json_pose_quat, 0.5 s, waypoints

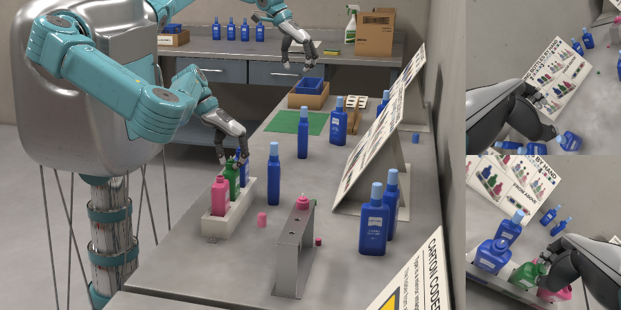R 373 -36 145, 0 1 -100, 98 -17 -1, 18, tips 8 29 123, 22 61 125, 4 63 125. L 455 383 308, 0 0 -100, -97 26 0, 48, tips 15 -15 124, 21 -78 125, 4 -78 125. Base. Camera 761 -1314 649, -27 90 -34, 96 29 -1
{"right": {"position": [0.373, -0.036, 0.145], "rotation": [0.005, -0.766, -0.642, -0.002], "gripper": 0.018, "thumb": [0.008, 0.029, 0.123], "index": [0.022, 0.061, 0.125], "middle": [0.004, 0.063, 0.125]}, "left": {"position": [0.455, 0.383, 0.308], "rotation": [0.001, 0.610, -0.792, 0.001], "gripper": 0.048, "thumb": [0.015, -0.015, 0.124], "index": [0.021, -0.078, 0.125], "middle": [0.004, -0.078, 0.125]}, "base": [0.000, 0.000, 0.000]}

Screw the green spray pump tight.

{"right": {"position": [0.371, -0.036, 0.145], "rotation": [0.002, -0.861, -0.509, 0.000], "gripper": 0.003, "thumb": [0.022, 0.050, 0.117], "index": [0.021, 0.047, 0.120], "middle": [0.004, 0.055, 0.122]}, "left": {"position": [0.454, 0.382, 0.308]}}
